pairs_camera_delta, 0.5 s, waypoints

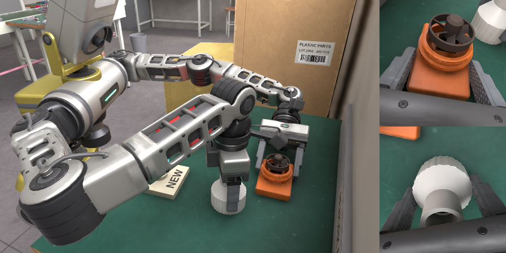R 79 132 570, 4 86 51, 6 51 -86, 69. L 199 98 638, -32 81 -50, -93 -16 33, 71. Base. Camera 1296, -4 -86 -51

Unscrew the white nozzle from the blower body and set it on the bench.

R: position x=+0 y=+0 z=+0 grip=+16 | L: position x=+0 y=+0 z=+0 rotation rx=-0.1 ry=-0.1 rz=-0.1 grip=-14
